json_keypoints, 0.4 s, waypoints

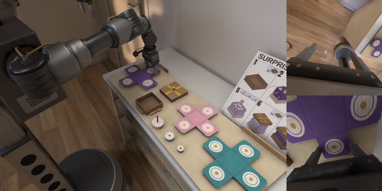R 644 -84 31, 0 0 -100, 18 98 0, 85. L 564 386 296, 0 0 -100, 0 -100 0, 110. Camera 27 -799 693, 44 59 -67, 74 -66 -10
{"right": {"points": [643.9, -84.2, 151.3, 634.3, -135.9, 31.4, 652.9, -33.0, 31.2]}, "left": {"points": [564.4, 386.5, 416.3, 564.4, 321.5, 296.3, 564.4, 451.5, 296.3]}}

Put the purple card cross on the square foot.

{"right": {"points": [637.9, -94.0, 190.3, 629.1, -141.4, 70.4, 646.3, -47.0, 70.2]}, "left": {"points": [564.2, 386.3, 416.6, 564.2, 321.3, 296.6, 564.2, 451.3, 296.6]}}
